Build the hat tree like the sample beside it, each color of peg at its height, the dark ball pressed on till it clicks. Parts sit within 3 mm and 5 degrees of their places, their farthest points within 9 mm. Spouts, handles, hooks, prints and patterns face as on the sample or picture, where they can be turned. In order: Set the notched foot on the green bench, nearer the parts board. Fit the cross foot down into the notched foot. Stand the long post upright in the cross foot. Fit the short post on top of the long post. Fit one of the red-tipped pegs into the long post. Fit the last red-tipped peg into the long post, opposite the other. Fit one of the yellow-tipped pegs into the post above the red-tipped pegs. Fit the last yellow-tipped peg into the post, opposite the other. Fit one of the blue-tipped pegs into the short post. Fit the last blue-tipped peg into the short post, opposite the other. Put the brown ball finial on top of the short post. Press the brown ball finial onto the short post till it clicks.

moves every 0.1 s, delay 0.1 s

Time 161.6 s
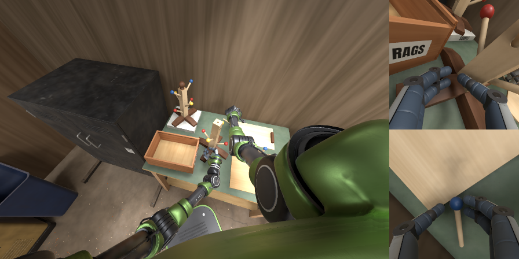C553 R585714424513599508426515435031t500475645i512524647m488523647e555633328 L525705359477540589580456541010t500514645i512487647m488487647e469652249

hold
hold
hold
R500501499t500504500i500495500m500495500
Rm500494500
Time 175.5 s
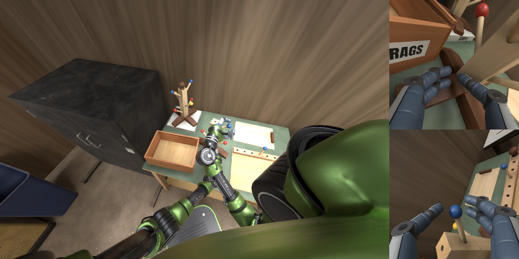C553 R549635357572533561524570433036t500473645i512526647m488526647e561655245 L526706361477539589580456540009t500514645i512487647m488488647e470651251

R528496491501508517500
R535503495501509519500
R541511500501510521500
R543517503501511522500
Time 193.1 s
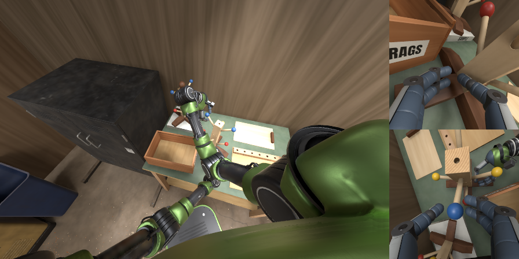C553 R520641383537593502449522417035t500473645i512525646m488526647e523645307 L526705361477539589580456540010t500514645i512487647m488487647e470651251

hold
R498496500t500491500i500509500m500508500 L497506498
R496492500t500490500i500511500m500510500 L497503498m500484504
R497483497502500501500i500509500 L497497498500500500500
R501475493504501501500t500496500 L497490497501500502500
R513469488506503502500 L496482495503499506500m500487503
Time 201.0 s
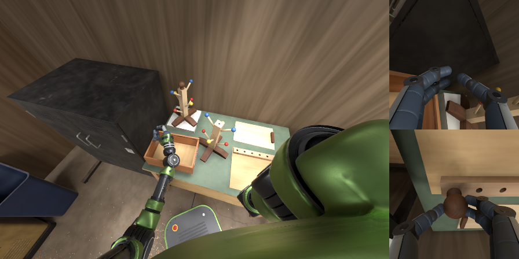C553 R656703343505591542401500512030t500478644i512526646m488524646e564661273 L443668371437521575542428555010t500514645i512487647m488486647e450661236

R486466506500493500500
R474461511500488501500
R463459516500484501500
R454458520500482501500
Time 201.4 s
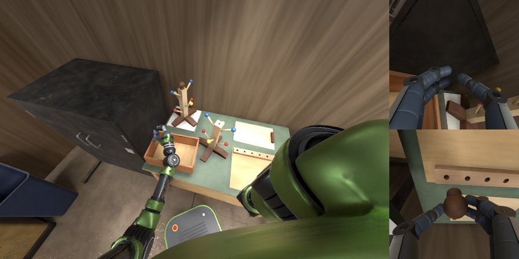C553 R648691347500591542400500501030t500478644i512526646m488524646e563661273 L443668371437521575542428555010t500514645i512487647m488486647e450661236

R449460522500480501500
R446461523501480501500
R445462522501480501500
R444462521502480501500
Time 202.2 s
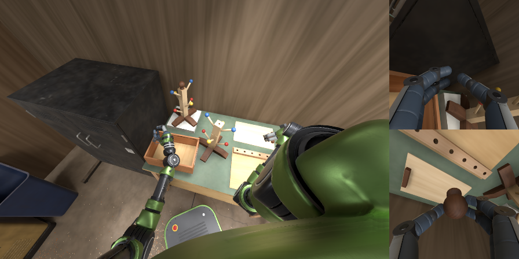C553 R611665361479590539410499455030t500478644i512526646m488524646e560661275 L443668371437521575542428555010t500514645i512487647m488486647e450661236

R442462515502479501500
R441462514502479501500
R441462512502479501500
R441462510503479501500
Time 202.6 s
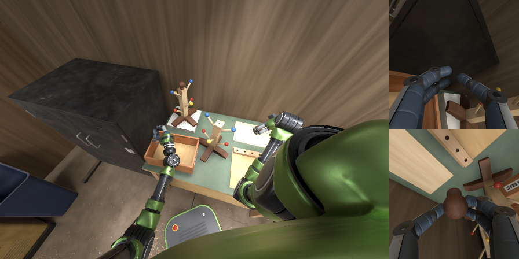C553 R590653366470589534424500435030t500478644i512526646m488524646e560660280 L443668371437521575542428555010t500514645i512487647m488486647e450661236

R440462509503479501500
R439462507503478501500
R439463505502478501500
R438465502502477501500
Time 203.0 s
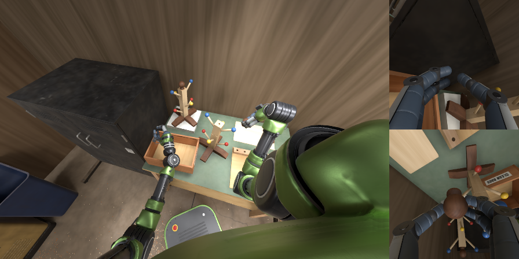C553 R572642369463588529440501420030t500478644i512526646m488524646e560659286 L443668371437521575542428555010t500514645i512487647m488486647e450661236

R438469500502477502500
R439477498502477501500
R444485497501477501500
R454496497500480500500
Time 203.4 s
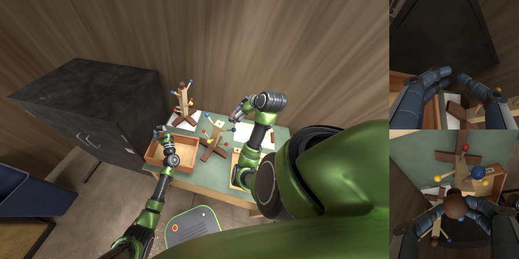C553 R549632369455587518467503406030t500478644i512526646m488524646e557656296 L443668371437521575542428555010t500514645i512487647m488486647e450661235

R466504497500484500500
R480508497500490501500i500471488m500472488
R490508498
R496505498
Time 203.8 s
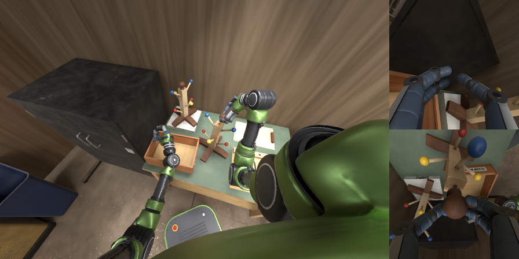C553 R540634368452587511481502402030t500478644i512525646m488524646e555656296 L443668371437521575542428555010t500514645i512487647m488486647e450661235

hold
hold
hold
R498501499499500499500
R497502500497500498500
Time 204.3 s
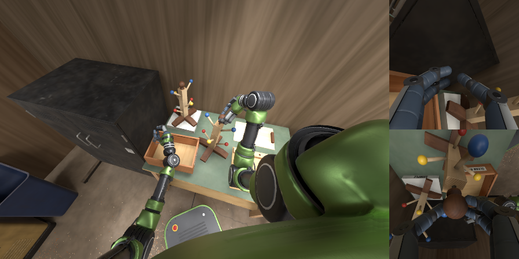C553 R540634368452587511482502402030t500478644i512525646m488524646e555656295 L443668371437521575542428555010t500514645i512487647m488486647e450661235

R496502500
R497502500497499499500
R498503499
R499505499
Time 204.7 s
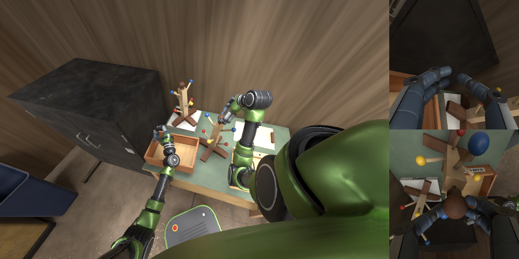C553 R539636368453588508482500402030t500478644i512525646m488524646e554656296 L443668371437521575542428555010t500514645i512487647m488486647e450661235

R499507499
R499508499t500529487
R499508499
R499507499
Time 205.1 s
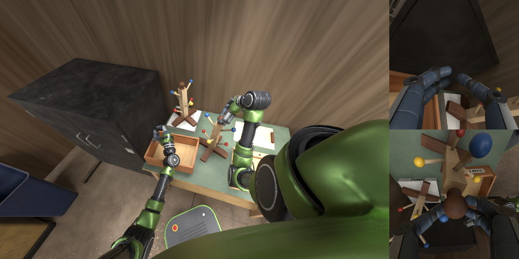C553 R539638368453588507482499402030t500478644i512525646m488524646e554657294 L443668371437521575542428555010t500514645i512487647m488486647e450661235

R499505499
R499503499
hold
hold
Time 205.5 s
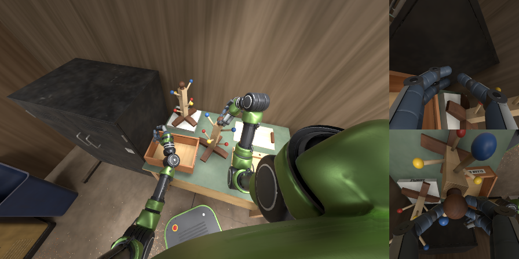C553 R538640369453588507482499402030t500477644i512525646m488523646e554657293 L443668371437521575542428555010t500514645i512487647m488486647e450661235

Rt500523491i500478492m500478492
R499500498500500499500t500508498i500492498m500492498
R499498498502501494500t500499500i500501500m500501500
R499496498503502489500t500498500i500502500m500502500
R499493497505503485500t500498500i500503500m500503500
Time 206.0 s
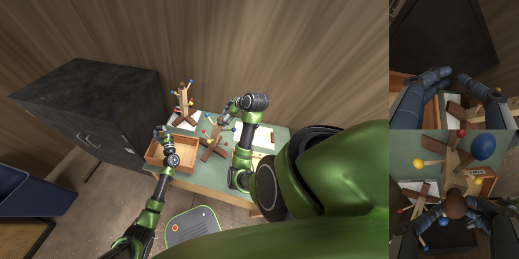C553 R538640369457590508482500402034t500475644i512527646m488525647e553657294 L443668371437521575542428555010t500514645i512487647m488486647e450662236

R499490497505503484500t500497500i500503500m500503500
R499489496505503483500
R498489496505503484500t500498500i500501500m500503500
R498492497504502489500t500498500
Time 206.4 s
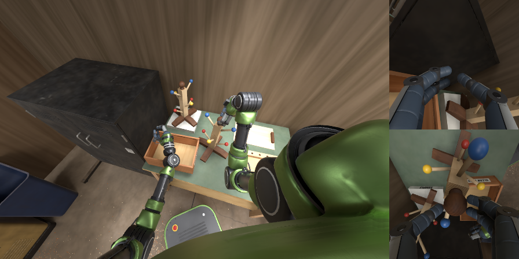C553 R539637368475596515479510403040t500472645i512530646m488528647e549657294 L443668371437521575542428555010t500514645i512487647m488486647e450661235

R499495498502501494500t500498501
Rt500498501
hold
Rt500499500
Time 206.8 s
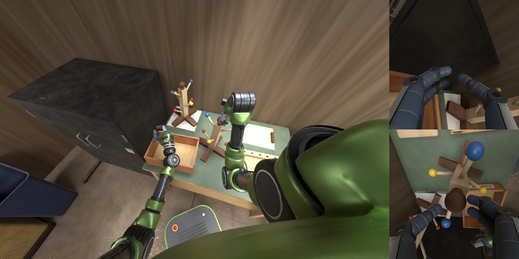C553 R539636368482597518479514403043t500470645i512530646m488530647e548657295 L443668371437521575542428555010t500514645i512487647m488486647e450661236

R499499498
Rt500508500i500492500m500492500
Rt500512500i500488500m500488500
Rt500512500i500488500m500488500
Rt500504499i500497499m500497499
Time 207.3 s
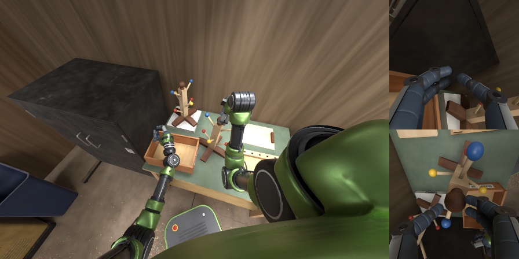C553 R539636368482597518479514403027t500478645i512522647m488522647e547657295 L443668371437521575542428555010t500514645i512487647m488486647e450661235

Rt500503498i500498499m500498499
Rt500506498i500495499m500495499
hold
hold
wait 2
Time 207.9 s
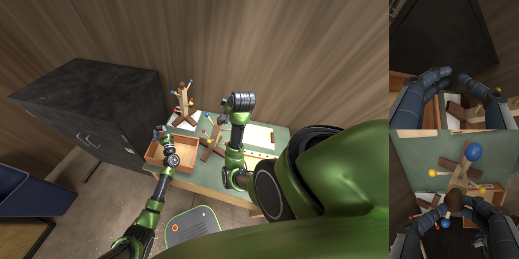C553 R539635368482597517479514403021t500481645i512519647m488519647e547657295 L443668371437521575542428555010t500514645i512487647m488486647e450662236

hold
R498502500m500496498
R497503500t500504499
R495505501
R495506501
R494508502
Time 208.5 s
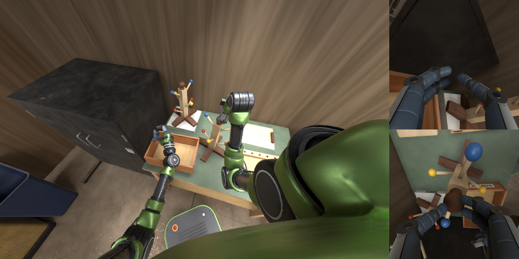C553 R536632370482597518478514404021t500481645i512519646m488518646e545652296 L442664373438521576542428555010t500514645i512487647m488486647e447657238

R494510502
R494511501
R495511501
hold
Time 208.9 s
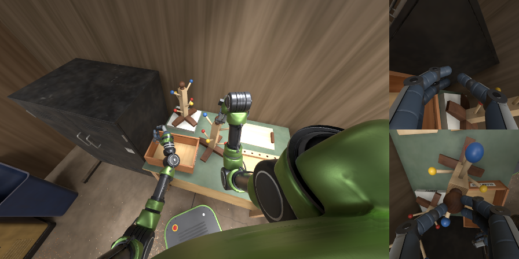C553 R534633371482597519478515404021t500480645i512519646m488518646e544653296 L442664374438521576542428555010t500514645i512487647m488486647e448657239

R498510500t500506499
R499510500
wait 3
R499510499
hold
R498510498
hold
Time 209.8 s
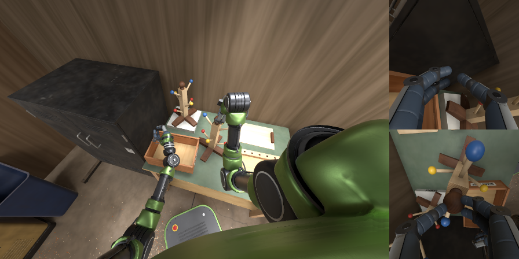C553 R534633371483597519478515404022t500480644i512519646m488518646e544653296 L442664374438521576542428555010t500514645i512487647m488486647e447657239

hold
hold
R499505499499500500500t500503500i500498500m500498500 Lt500509500i500491500m500492500
R500502499t500500501i500499500m500499500 Lt500517500i500483500m500484500
R500499499500500500500t500498500i500502500m500502500 Lt500524500i500476500m500476500
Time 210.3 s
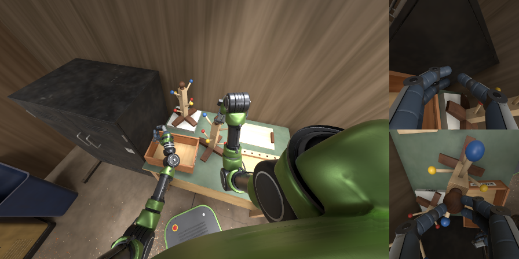C553 R534632371483597519478515404022t500480645i512519646m488518646e544653296 L442664374438521576542428555018t500519645i512483647m488483647e447657239

R499496499t500497500i500503500m500503500 Lt500522500i500477500m500477500
R499494498t500496500i500504500m500505500
R501491498t500492500i500509500m500509500
R508486497501502500500t500484500i500517500m500517500
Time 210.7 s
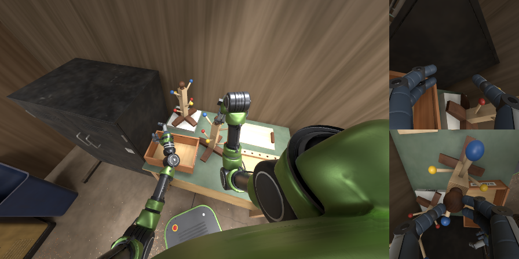C553 R535636369483597519479515403029t500476645i512523646m488522646e546656295 L443668371437521575542428555066t500542645i512459647m488459647e450661235

R518482498501505500500t500482500i500519500m500519500
R534482499501510500500
R549485500501514500500i500507500m500508500
R561489499501517500500
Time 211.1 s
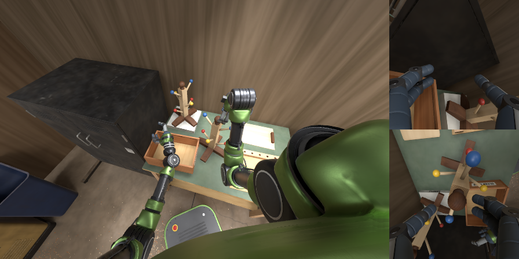C553 R542630369484596521472516405066t500458645i512541646m488541646e549655300 L443668371437521575542428555069t500544645i512457647m488457647e450662236

R567492497501517500500
R566494494500517500500
R561494492500516499500
R547493491499513499500
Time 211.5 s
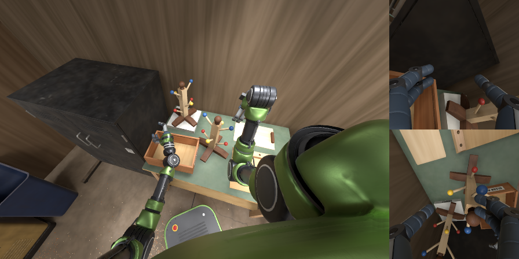C553 R565628368488596524453516413068t500457645i512542646m488542646e557654301 L443668371437521575542428555069t500544645i512457647m488457647e450661235

R532494492499509499500
R517495495499505500500
R507497497
hold
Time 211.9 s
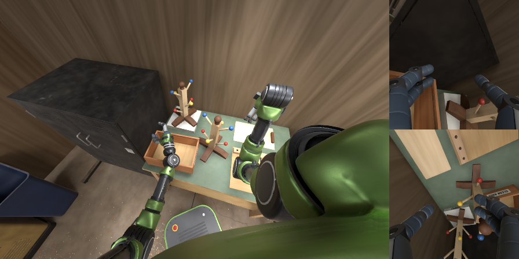C553 R575626367490596525445515418069t500457645i512542646m488542646e561653303 L443668371437521575542428555069t500544645i512457647m488457647e450661235

hold
hold
hold
hold
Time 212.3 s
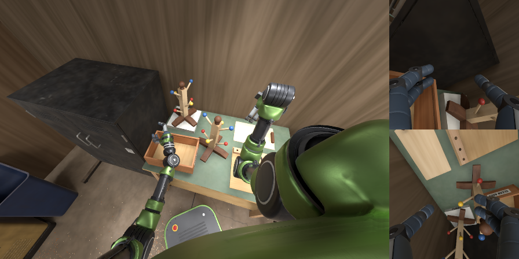C553 R576626367490596524444515418069t500457645i512542646m488542646e561652303 L443668371437521575542428555069t500544645i512457647m488457647e450661235

hold
hold
hold
hold
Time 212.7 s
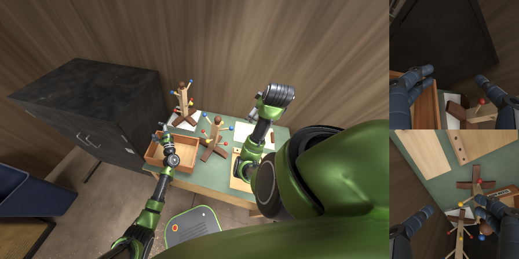C553 R576626367490597524445515418069t500457645i512542646m488542646e561652303 L443668371437521575542428555069t500544645i512457647m488457647e450661235

done
